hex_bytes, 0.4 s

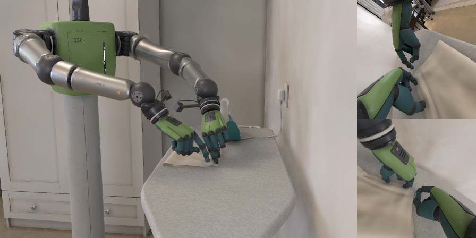R 16 316 1063, 11 99 9, 88 -5 -48, 0, tips 33 78 94, 28 109 121, 6 40 64, -10 37 59, -22 38 54. L 111 324 1119, 28 96 -7, 18 2 98, 29, tips 15 -16 125, 15 -77 125, 6 -44 74, -9 -40 66, -21 -39 59. Camera 1219, 0 18 98, 100 1 0

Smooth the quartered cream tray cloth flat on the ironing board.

82B80884E800800800FFF8008008008008008008008008008008008008008008007FF8067EF800800800B3F800800800800800800800800800800800800800800800
